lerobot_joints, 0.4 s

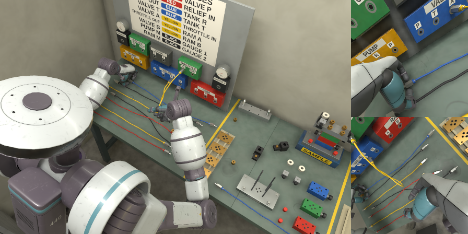R joints 48 22 -34 119 54 -95 124, 575 76 967, -15 90 -41, 40 -33 -86, 15, tips 21 33 153, 23 83 155, 9 54 93. L joints 40 21 6 88 23 -71 -8, 784 425 800, 4 0 -100, -100 1 -4, 16, tips 24 -33 133, 25 -84 135, 9 -54 93. Torso joints 498. Base. Camera -71 -464 2067, 50 32 -80, 56 -83 2
{"right_j1.pos": 47.9, "right_j2.pos": 21.6, "right_j3.pos": -34.1, "right_j4.pos": 119.3, "right_j5.pos": 53.9, "right_j6.pos": -95.4, "right_j7.pos": 123.6, "right_grip.pos": 13, "right_thumb_x.pos": 21.4, "right_thumb_y.pos": 33.1, "right_thumb_z.pos": 153.1, "right_index_x.pos": 22.7, "right_index_y.pos": 83.4, "right_index_z.pos": 154.8, "right_middle_x.pos": 8.8, "right_middle_y.pos": 54.3, "right_middle_z.pos": 92.6, "left_j1.pos": 40.5, "left_j2.pos": 20.8, "left_j3.pos": 6.2, "left_j4.pos": 87.7, "left_j5.pos": 23.5, "left_j6.pos": -71.0, "left_j7.pos": -7.6, "left_grip.pos": 13, "left_thumb_x.pos": 24.1, "left_thumb_y.pos": -32.6, "left_thumb_z.pos": 133.3, "left_index_x.pos": 25.4, "left_index_y.pos": -83.7, "left_index_z.pos": 135.4, "left_middle_x.pos": 8.7, "left_middle_y.pos": -54.1, "left_middle_z.pos": 92.6, "t1.pos": 498.2, "forward.pos": 0.0, "left.pos": 0.0, "turn_left.pos": 0.0}

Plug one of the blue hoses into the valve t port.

{"right_j1.pos": 47.9, "right_j2.pos": 21.5, "right_j3.pos": -34.1, "right_j4.pos": 119.3, "right_j5.pos": 53.9, "right_j6.pos": -95.4, "right_j7.pos": 123.6, "right_grip.pos": 13, "right_thumb_x.pos": 21.5, "right_thumb_y.pos": 33.0, "right_thumb_z.pos": 153.1, "right_index_x.pos": 23.2, "right_index_y.pos": 83.2, "right_index_z.pos": 154.7, "right_middle_x.pos": 8.8, "right_middle_y.pos": 54.4, "right_middle_z.pos": 92.8, "left_j1.pos": 40.4, "left_j2.pos": 20.8, "left_j3.pos": 6.4, "left_j4.pos": 87.5, "left_j5.pos": 24.2, "left_j6.pos": -70.7, "left_j7.pos": -8.1, "left_grip.pos": 6, "left_thumb_x.pos": 24.1, "left_thumb_y.pos": -37.6, "left_thumb_z.pos": 133.3, "left_index_x.pos": 26.5, "left_index_y.pos": -75.7, "left_index_z.pos": 135.4, "left_middle_x.pos": 8.7, "left_middle_y.pos": -54.1, "left_middle_z.pos": 92.7, "t1.pos": 498.2, "forward.pos": 0.1, "left.pos": 0.0, "turn_left.pos": 0.0}
